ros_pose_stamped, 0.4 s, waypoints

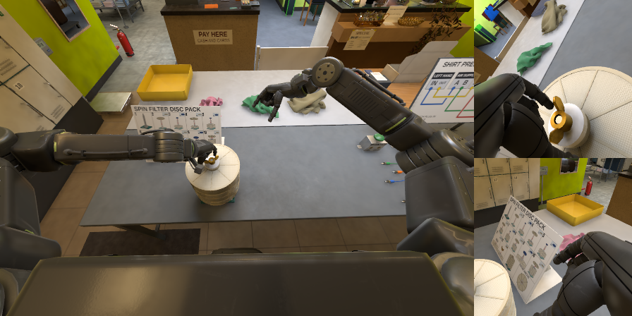R 547 -92 391, -31 49 -82, 84 54 0, 50, tips 12 -3 104, 13 82 106, 5 37 62, -8 34 55, -18 33 50. L 433 95 267, -1 -1 -100, -85 53 0, 42, tips 13 -2 105, 13 -76 105, 5 -36 62, -8 -34 55, -18 -33 50. Base. Head -1 56. Camera 126 -1 741, 56 -1 -83, -2 -100 0
right_pose: {position: {x: 0.5474, y: -0.0923, z: 0.3910}, orientation: {x: -0.459, y: -0.835, z: -0.145, w: 0.265}}
right_gripper: {position: 0.0501}
right_thumb: {thumb_x: 0.0124, thumb_y: -0.0034, thumb_z: 0.1045}
right_index: {index_x: 0.0126, index_y: 0.0817, index_z: 0.1059}
right_middle: {middle_x: 0.0052, middle_y: 0.0368, middle_z: 0.0620}
right_ring: {ring_x: -0.0081, ring_y: 0.0341, ring_z: 0.0550}
right_little: {little_x: -0.0180, little_y: 0.0327, little_z: 0.0502}
left_pose: {position: {x: 0.4327, y: 0.0954, z: 0.2666}, orientation: {x: 0.485, y: -0.875, z: 0.001, w: 0.004}}
left_gripper: {position: 0.0416}
left_thumb: {thumb_x: 0.0129, thumb_y: -0.0018, thumb_z: 0.1048}
left_index: {index_x: 0.0127, index_y: -0.0758, index_z: 0.1054}
left_middle: {middle_x: 0.0055, middle_y: -0.0363, middle_z: 0.0622}
left_ring: {ring_x: -0.0084, ring_y: -0.0337, ring_z: 0.0554}
left_little: {little_x: -0.0183, little_y: -0.0332, little_z: 0.0495}
base: {forward: 0.0000, left: 0.0000, turn_left: 0.000}
head: {pan: -0.015, tilt: 0.977}

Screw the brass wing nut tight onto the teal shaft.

right_pose: {position: {x: 0.5476, y: -0.0922, z: 0.3909}, orientation: {x: -0.459, y: -0.835, z: -0.145, w: 0.265}}
right_gripper: {position: 0.0506}
right_index: {index_x: 0.0127, index_y: 0.0811, index_z: 0.1058}
right_middle: {middle_x: 0.0052, middle_y: 0.0369, middle_z: 0.0621}
right_ring: {ring_x: -0.0081, ring_y: 0.0342, ring_z: 0.0546}
right_little: {little_x: -0.0175, little_y: 0.0325, little_z: 0.0497}
left_pose: {position: {x: 0.4359, y: 0.0935, z: 0.2629}, orientation: {x: 0.485, y: -0.875, z: 0.001, w: 0.005}}
left_gripper: {position: 0.0337}
left_thumb: {thumb_x: 0.0125, thumb_y: -0.0062, thumb_z: 0.1048}
left_index: {index_x: 0.0124, index_y: -0.0682, index_z: 0.1054}
left_middle: {middle_x: 0.0055, middle_y: -0.0368, middle_z: 0.0617}
left_ring: {ring_x: -0.0084, ring_y: -0.0338, ring_z: 0.0556}
left_little: {little_x: -0.0180, little_y: -0.0331, little_z: 0.0493}
base: {forward: 0.0001, left: 0.0000, turn_left: 0.000}
head: {pan: -0.016, tilt: 0.976}
